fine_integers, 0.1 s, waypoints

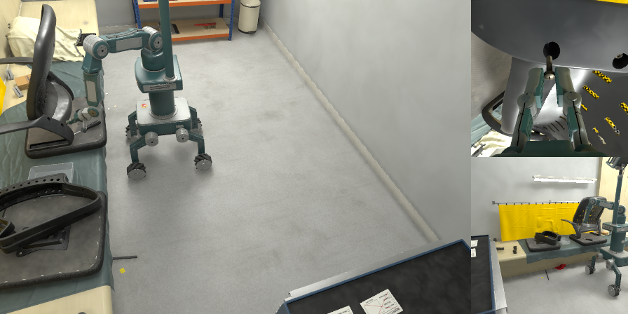R 550 254 251, 84 -17 -52, 54 39 75, 10. Base. Camera 48 1767 1569, -23 -62 -75, -96 25 9
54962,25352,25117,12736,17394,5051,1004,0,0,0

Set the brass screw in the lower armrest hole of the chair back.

56731,24544,24432,12796,17447,5175,616,36,13,-1
